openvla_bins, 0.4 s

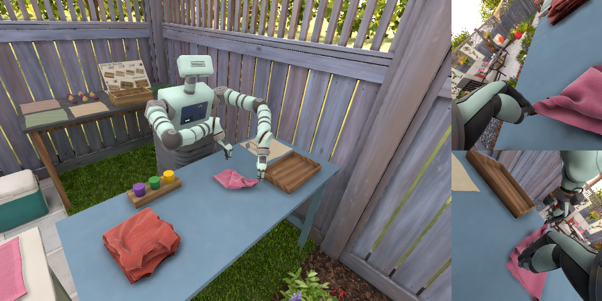R 9 40 1254, -5 85 53, 74 39 -55, 0, tips 12 38 104, 18 44 106, 4 40 105. L 165 136 1109, -5 85 53, 3 -53 85, 0, tips 9 -45 100, 15 -40 103, 2 -46 106. Base. Camera 775, 4 -85 -53

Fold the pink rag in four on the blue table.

128 125 127 128 128 128 0 127 122 130 128 132 130 127 130 129 128 126 127 128 128 128 0 128 128 128 128 128 128 128 128 128 128 128 128
